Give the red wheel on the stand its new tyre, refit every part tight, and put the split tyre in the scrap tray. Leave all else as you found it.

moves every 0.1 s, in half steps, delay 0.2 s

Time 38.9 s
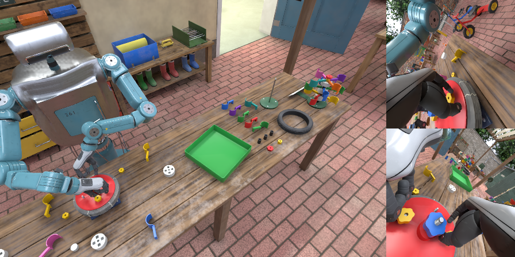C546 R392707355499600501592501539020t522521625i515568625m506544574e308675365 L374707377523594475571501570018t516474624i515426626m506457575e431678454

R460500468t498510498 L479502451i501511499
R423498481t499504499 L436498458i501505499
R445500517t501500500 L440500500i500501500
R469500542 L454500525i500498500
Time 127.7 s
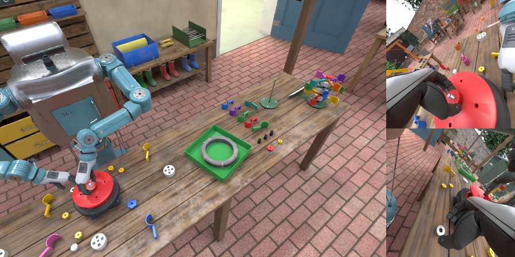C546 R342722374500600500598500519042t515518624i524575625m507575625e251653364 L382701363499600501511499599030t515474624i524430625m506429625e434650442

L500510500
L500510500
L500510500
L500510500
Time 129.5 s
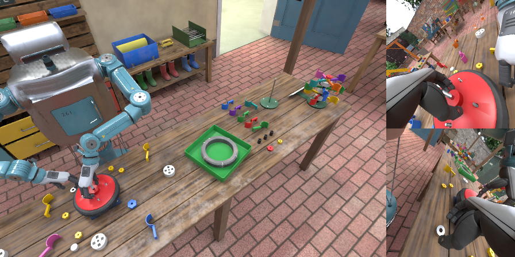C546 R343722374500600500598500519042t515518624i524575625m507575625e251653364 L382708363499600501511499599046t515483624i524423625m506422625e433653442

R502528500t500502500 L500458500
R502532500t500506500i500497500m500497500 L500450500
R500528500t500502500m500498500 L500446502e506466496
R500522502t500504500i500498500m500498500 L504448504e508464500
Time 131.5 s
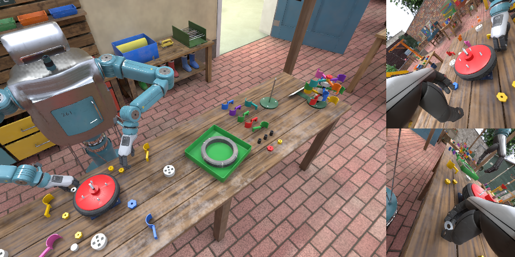C546 R343731374500600500598500519017t515531624i524563626m507564625e253657365 L419696393500600500516500599046t515484624i524423625m506422625e458645480

Lt500507502i498490502m499512495
Lt500517501i495481501m499525479
Lt500523499i494477498m500530461
Lt500521497i494482497m501520457
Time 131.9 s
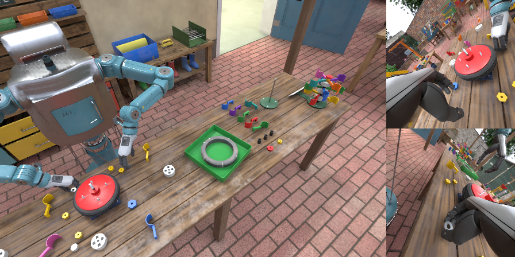C546 R343731374500600500598500520017t515531624i524562625m506564626e253657364 L419696393500600500516500599050t515488626i523416627m506430622e458645480

Li496491497m501508475
Lm501502491
Lm500500496
Lt501500500i499501500
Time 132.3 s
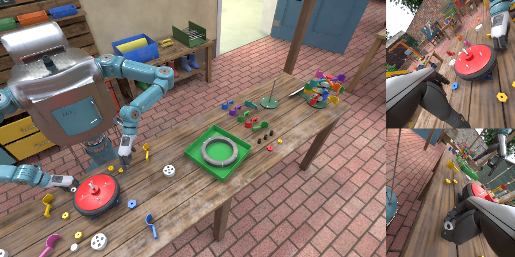C546 R343731374500600500598500520017t515531624i524562625m506564626e253657364 L419696393500600500516500599070t515511623i516397625m506456578e458645480

R500488500t502515496m500493497 L501508490t500494501i499505500
R500468500 L501516476500502500500t500489501i500510500
R504444498t502515495 L503530454500506500500t500485501i500507499e486508461
R510426497500502500500i498492497 L502542434500508500500t500487500i500504498e479512445
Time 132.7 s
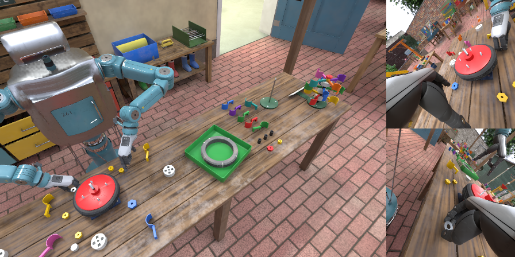C546 R343729374500600500598500519017t515531624i524562626m506564625e252656364 L419697391500600500516500599063t515509624i515405627m506456574e457646478

R525418491500506500500 L503550422500508500500t500488500i500506499
R541420486500512500500 L503554416500510500500t500497500i500502500
R563424482500516500500 L503554414498510500500t500492500i500509500m500500498
R577432479500520500500 L503554414498510500500t500497500i500504500m500501500
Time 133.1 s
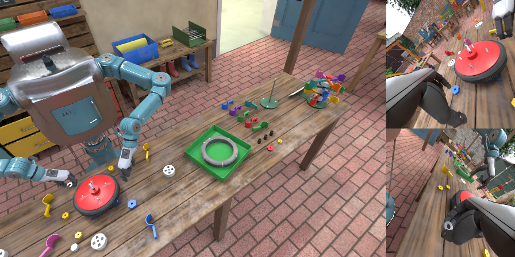C546 R346713373500600499599500516017t515531624i523562625m506564625e254651362 L419706377500600501522499598043t515492624i515413625m506456574e451650465

R586438475500522500500 L503550424498508500500t500495500i500505500
R588440473500522500500e586488473 L504540438498506498500t500489499i501510499m500500498
R588442473500522500500e588482477 L502532460t499500500i500499500m500499500
R586442475500522500500e585482483 L501526480498502500500t500503500i500497500
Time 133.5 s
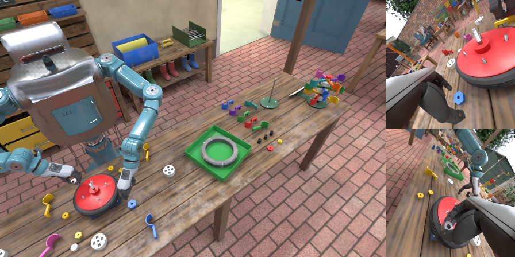C546 R363699368499600500600501502017t515531624i523562625m506564625e270650356 L420717361499600501528499596035t516488624i515419625m506457574e440656451

R573458478500520498500e573488490 L500520494m500500502
R553480483498514498500e552492495
R529502492498508500500 Lt500501500
R510516497
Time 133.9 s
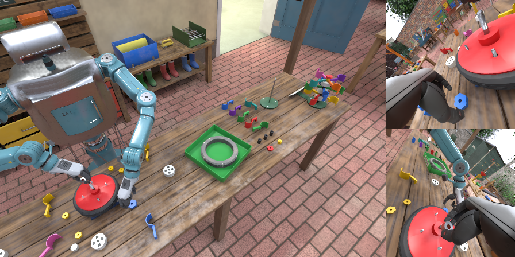C546 R379689363500600500599500487017t515531624i523562625m506564625e285647354 L420722357500600500530500596036t515488624i515418625m506456574e437658448

R502516498
R500508500
hold
hold
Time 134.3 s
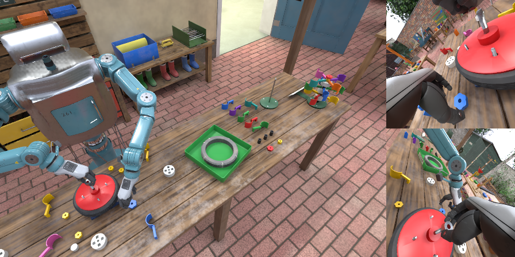C546 R382691362499600500599501485017t515531624i523562625m506564625e287648354 L420722357500600500530500596037t515489624i515418625m506456575e437658448

hold
R498502502
R496504504
R496506504
R498508502t501515496i499493498m500492497
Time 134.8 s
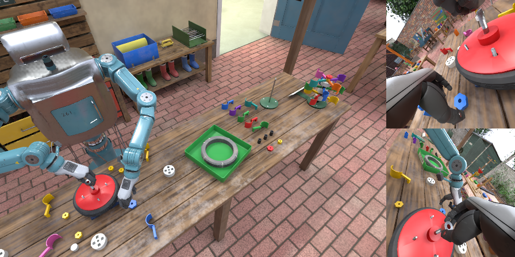C546 R381692363499600500599500485017t515531624i523562625m506564625e286648354 L420722357500600500529500596037t515489624i515418625m506456575e437658448

R500512500
R500512500
R500512500
R500500500
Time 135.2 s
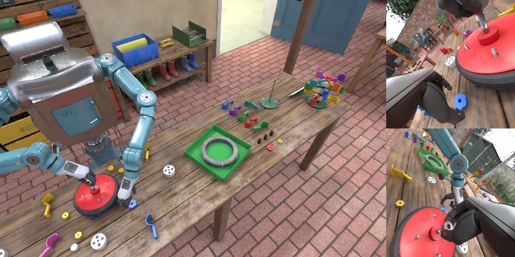C546 R381693363500600499599500485017t515530624i523562625m507563625e286649354 L420722357500600500529500596037t515489624i515418625m506456575e437658448

hold
hold
hold
hold
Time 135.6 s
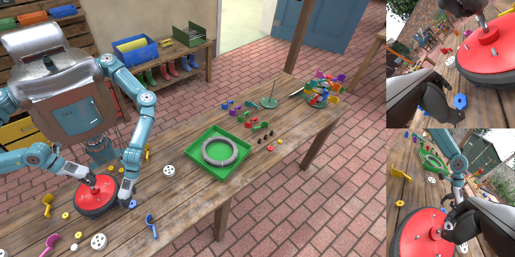C546 R381693363500600500599500485017t515530625i523562625m507563625e286649354 L420722357500600500529500596037t515489624i515418625m506456575e437658448

hold
R500494500
R500488500
R500488500
hold
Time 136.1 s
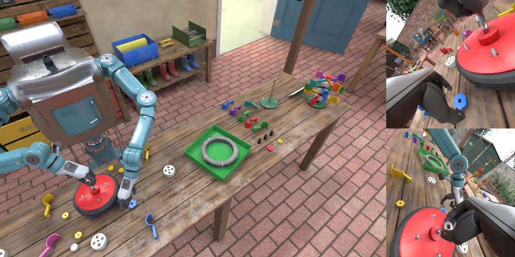C546 R381692363499600500599501485017t515530625i523562625m507563625e286649354 L420722357500600500529500596037t515489624i515418625m506456575e437658448

hold
hold
R502502498
hold
R502506498
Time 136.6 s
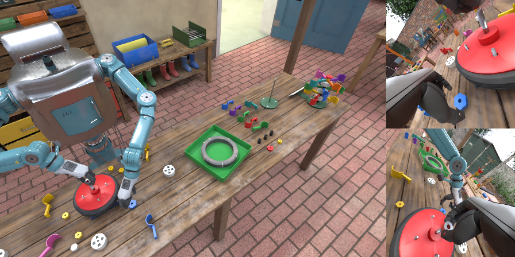C546 R381691363499600500599500485017t515530625i523562625m507563625e286649354 L420722357500600500529500596037t515489624i515418625m506456575e437658448

R502510500
R500512500
R500510500
R500510500
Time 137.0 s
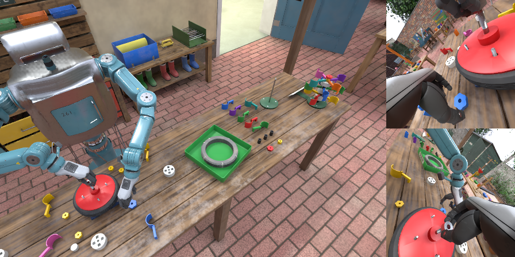C546 R382693363499600500599501485017t515530625i523562625m507563625e286649354 L420722357500600500529500596037t515489624i515418625m506456575e437658448

R500512500
R500512500
R500512500
R500512500
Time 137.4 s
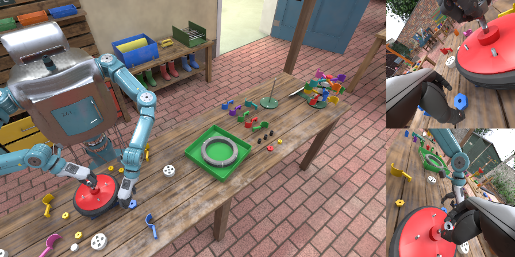C546 R382696363499600500599500485017t515530625i523562625m507563625e286651354 L420722357500600500529500596037t515489624i515418625m506456575e437658448

R500512500
R500512500
R500512500
R500512500
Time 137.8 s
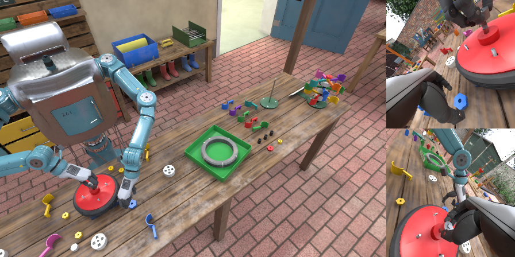C546 R382698363499600500599501485017t515530625i523562625m507563625e286652355 L420722357500600500529500596037t515489624i515418625m506456575e437658448

R500512500
R500510500
R500510500
R500512500
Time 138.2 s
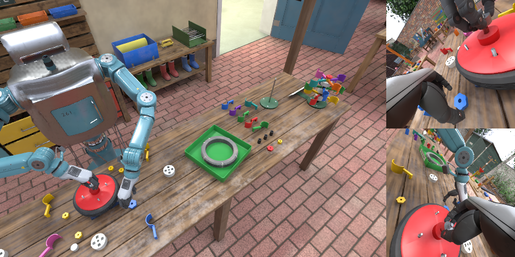C546 R382701363499600500599500485017t515530625i523562625m507563625e286653355 L420722357500600500529500596037t515489624i515418625m506456575e437658448

R500512500
R500510500
R500510500
R500508500t500508498i500497499m500496499
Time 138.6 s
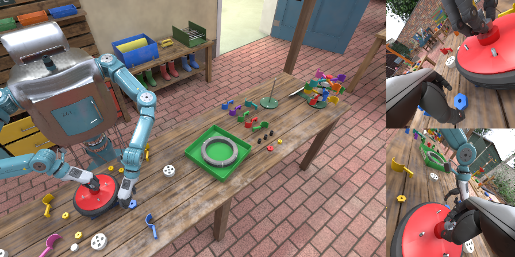C546 R382703363499600500599501485017t515530625i524562625m507563625e286654355 L420722357500600500529500596037t515489624i515418625m506456575e437658448

Rt500499500i500499500m500499500
R500502500i500501500m500501500
Rt500499500i500502500m500502500
Rt500499500i500502500m500502500
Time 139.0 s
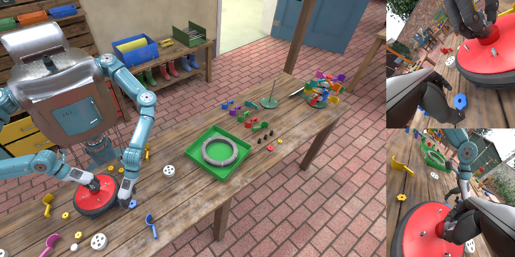C546 R382704363499600500599500485020t515528625i524563625m507564625e286655355 L420722357500600500529500596037t515489624i515418625m506456575e437658448

Rt500498500i500503500m500503500
Rt500493500i500507500m500507500
Rt500494500m500505500
hold
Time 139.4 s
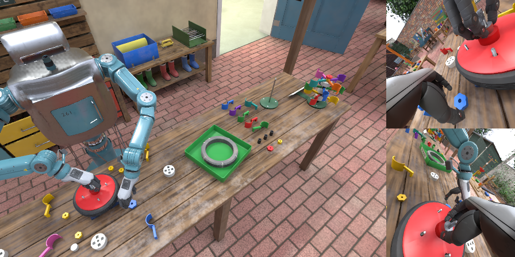C546 R382704363499600500599501485027t515526625i524567625m507568625e286655355 L420722357500600500529500596037t515489624i515418625m506456575e437658448

hold
R500484500 L500512498
R500466500 L500524496t500497500i500502500
R500452500 L498532496t500496500i500504500m500500499
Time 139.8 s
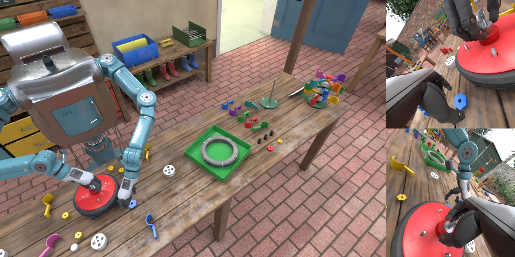C546 R382702363499600500599500485034t515522625i524571625m507571626e286655355 L420724356500600500529500596036t515489624i515418625m506456575e437659448

R498450500 L500532498t500498500i500502500m500500499
R492452496500502500500 L500526498t500496500i500504500
R483458487500504500500e482472495 L500520500t500490499i500509499m500500497
R460478472500508500500 L500510500t500496500i500504500m500500501
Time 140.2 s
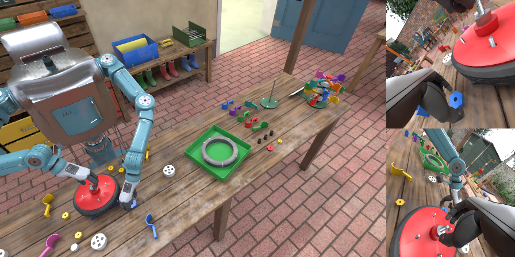C546 R381693363500600499599500484034t515522625i524571625m507571626e286650354 L420729356500600500529500596032t515486624i515421625m506456574e434662447

R436500458500512500500 L500504500t500497500i500504500
R421514449502514500500 L500502500i500501500m500500502
R417516445502516500500 Lt500492499i500508499m500500498
R415516445500516500500 Lt500486498i501513498m500500497
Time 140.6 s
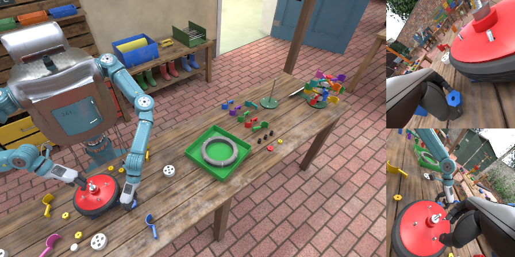C546 R369691355500600500597500477034t515522625i524571625m507571626e273648355 L420730356500600500530500596024t515481624i515427625m506457574e433663447

R415516443500516500500 Lt501486497i502514497m500500497
R419516445500516502500 Lt501484497i502515497m500500497
R425514449500514502500 Li502516497m500500497
R440512462500510500500 Lm500500497
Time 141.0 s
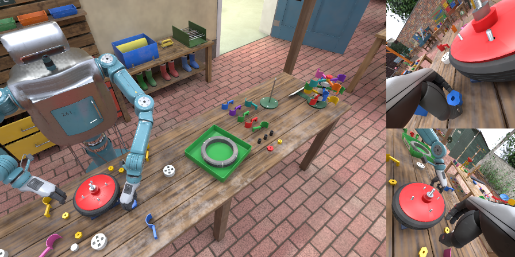C546 R351695343500600500594500465034t515522625i524571625m507571626e257647360 L420731356500600500529500596021t515478624i516428625m506456571e434663447

R460508474500508500500 Lm500500497
R481506485
Lm500500497
hold
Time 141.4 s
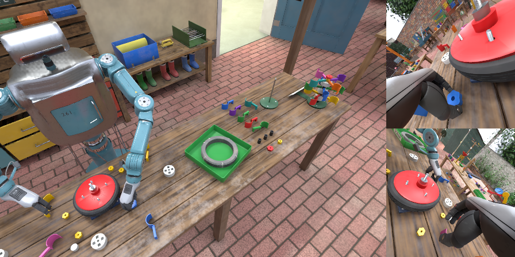C546 R342696337500600500592500460034t515522625i524571625m507571626e250645363 L420730356500600500529500596021t515479624i516429626m506456567e434663447

Lm500500497
Ri500501500
Rt500497500i499506501m499496498
Rt500486501i497517502m498483486 Li501515496m500499499
Rt501475501i496525501m499473468
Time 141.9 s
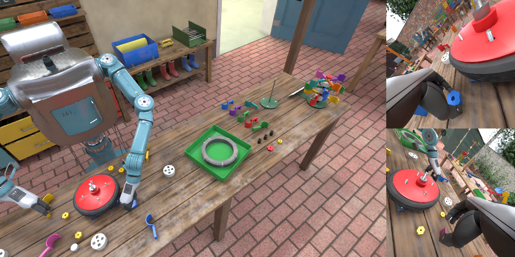C546 R342697337499600500592501460035t515522625i524572625m507571625e250645363 L420730356500600500529500596021t515479624i516429626m506456564e434663447

Rt501471498i495527497m500479458
Rt501479497i494517496m501492469
Rt500489497m501500483
Rm501500492
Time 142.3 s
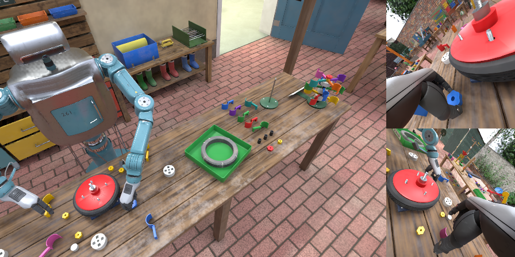C546 R342696337499600500592501460062t515495625i519600626m505544586e250645363 L420731356500600500529500596022t515479624i515429625m506455563e434663447

hold
Rm500499498
hold
hold
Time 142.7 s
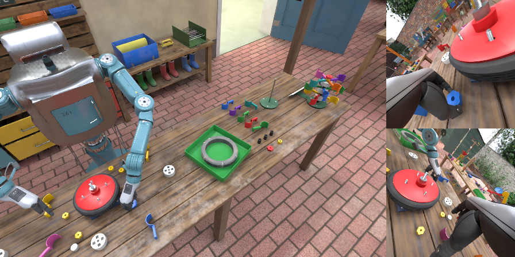C546 R342696337499600500592501460071t515488623i516603625m506544575e250645363 L420731356500600500529500596022t515479624i515429625m506455563e434663447

L500480500
L500456500
L500430500
L496418502
L486410503500498500500e526450506
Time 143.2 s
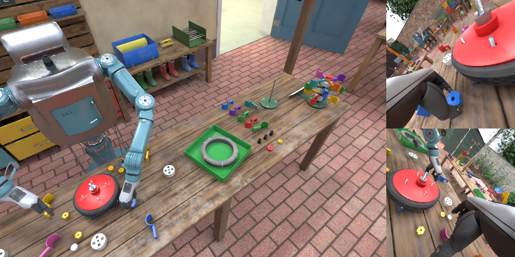C546 R342697337499600500592501460071t515488623i516603625m506544575e250645363 L420725356500600500529500596022t515479624i515429625m506455563e437659448

Re498492500 L468414504500496500500e520448503
L443422511500494500500
L423432513500492500500
L411442517502492500500
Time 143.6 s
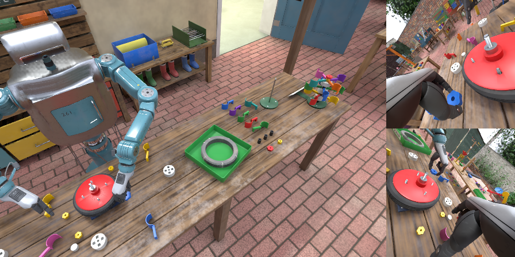C546 R342696337499600500592501460071t515488623i516603625m506544575e250644363 L413704357500600500527500596022t515479624i515429625m506455563e441649449

L405448516502490500500
L403450516500490500500
L407454516500490502500
L425470513500492502500
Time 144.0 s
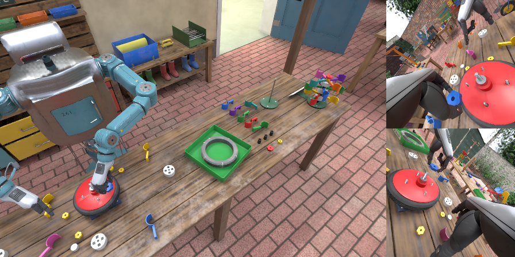C546 R342697337499600500592501460071t515488623i516603625m506544575e250644363 L397694360501600500521500598022t515479624i515429625m506455563e439643445

L447490509500494500500
R500500500 L474508504e489498489
L490518501e496502496
L500514500
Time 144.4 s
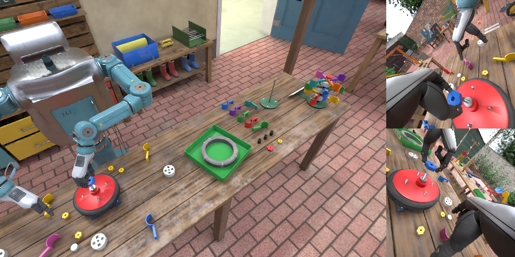C546 R342697337499600500592501460071t515488623i516603624m506544575e250644363 L382689363500600500516500599022t515479624i515429625m506455563e435641441

hold
hold
hold
hold
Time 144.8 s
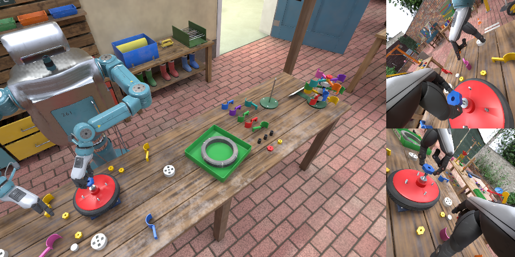C546 R342696337499600500592501460071t515488623i516604624m506544575e250645363 L382691363500600500516500599022t515479624i515429625m506455563e435642441

hold
L500502500
L498502498
L498504496
L498508496
L500510498
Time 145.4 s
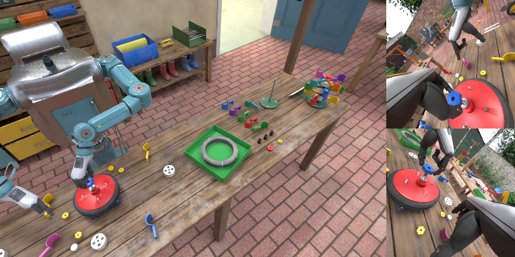C546 R342696337499600500592501460071t515488623i516604624m506544575e250645363 L382692363500600500516500599022t515479624i515429625m506455563e435642441

L500510500
L500512500
L500500500
hold
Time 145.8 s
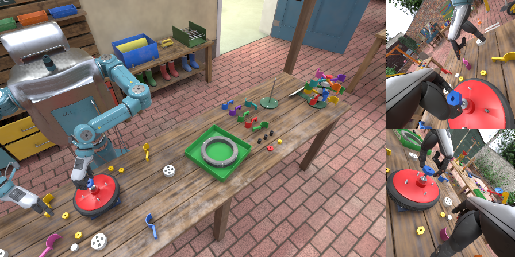C546 R342696337499600500592501460071t515488623i516604624m506544575e250645363 L382693362500600500516500599021t515479624i515429625m506455563e434643441

hold
hold
hold
hold
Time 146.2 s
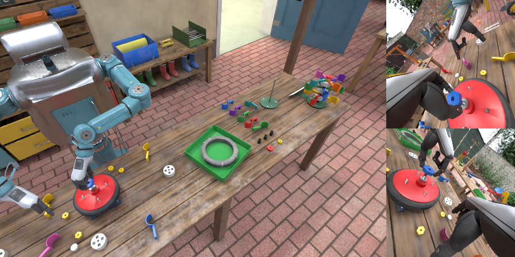C546 R342697337499600500592501460071t515488623i516604624m506544575e250645363 L382693362500600500516500599022t515479624i515429625m506455563e434643441

hold
L500496500
L500490500
hold
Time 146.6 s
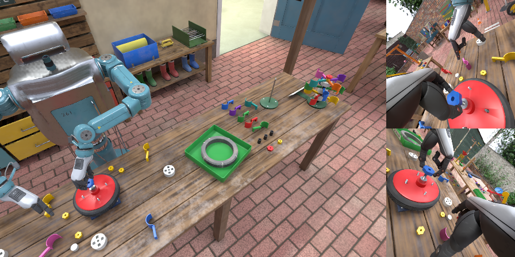C546 R342696337499600500592501460071t515488623i516604624m506544575e250645363 L382693362500600500516500599022t515479624i515429625m506455563e434643441

hold
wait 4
L498502502
L498506502
L500510500
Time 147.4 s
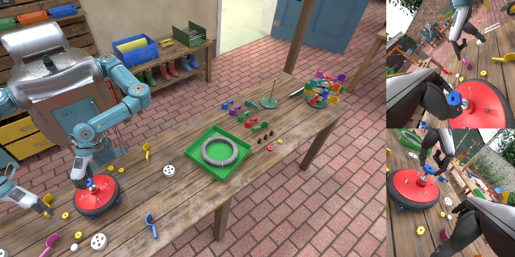C546 R342696337499600500592501460071t515488623i516604624m506544575e250645363 L382692362500600500516500599022t515479624i515429625m506455563e434642441

L500512500
L500512500
L500500500
hold
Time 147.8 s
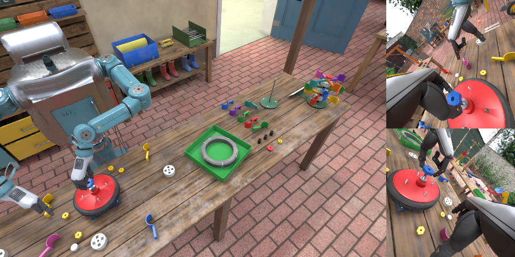C546 R342696337499600500592501460071t515488623i516604624m506544575e250645363 L382693362500600500516500599021t515479624i515429625m506455563e434643441

hold
hold
hold
hold
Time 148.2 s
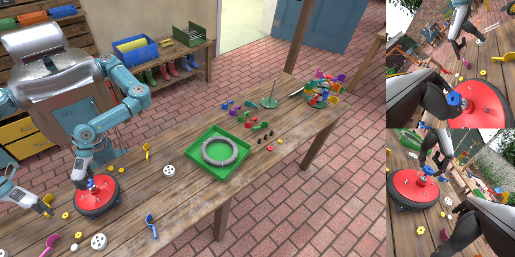C546 R342696337499600500592501460071t515488623i516604624m506544575e250645363 L382693362500600500516500599021t515479624i515429625m506455563e434643441

Lt500486497i502513497
Lt500491498i501508498m500499500
L498498500t500493499i501506499
L498492500
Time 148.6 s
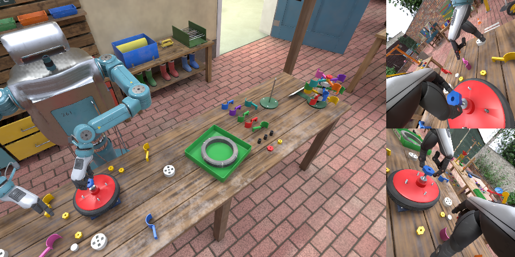C546 R342696337499600500592501460071t515488623i516604624m506544575e250645363 L382693362500600500516500599022t515479624i515429625m506455563e434643441

L500492500m500500501
hold
hold
hold
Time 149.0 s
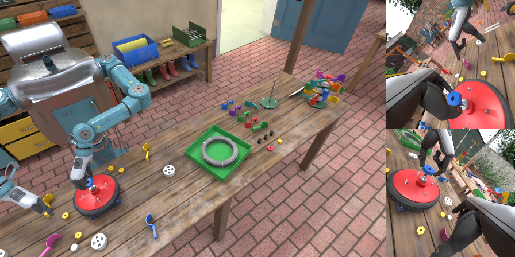C546 R342696337499600500592501460071t515488623i516604624m506544575e250645363 L381692362500600500516500599023t515479624i515428625m506455563e434642441

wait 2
L500502502
hold
L500506500
L500510500
L498512500
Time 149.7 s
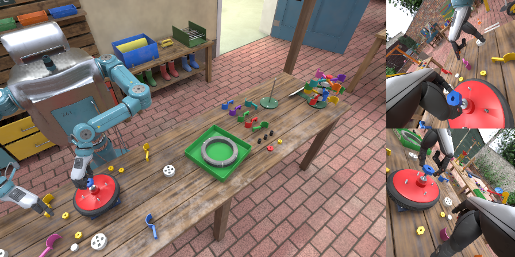C546 R342696337499600500592501460071t515488623i516604624m506544575e250645363 L382692362500600500516500599023t515479624i515428625m506455564e435643441

L498512500
L500500500t502491499i501509499
Lt502490498i501510498
Lm500500499
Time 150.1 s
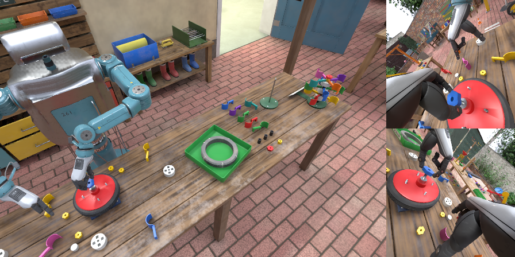C546 R342697337499600500592501460071t515488623i516604624m506544575e250645363 L381694362500600500516500599023t515479624i515428625m506455564e434644441

Lt501489498
hold
hold
Lt501492499i501507499
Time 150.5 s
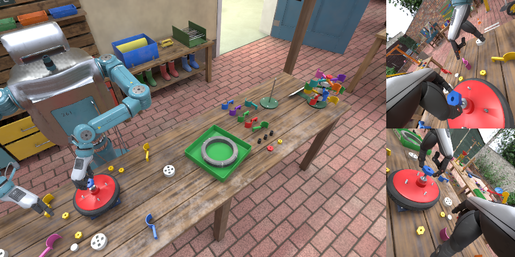C546 R342696337499600500592501460071t515488623i516604624m506544575e250645363 L382693362500600500516500599022t515479624i515429625m506455563e434643441

Lt501493499i501506499
L500496500
L500492500m500500501
L498492500
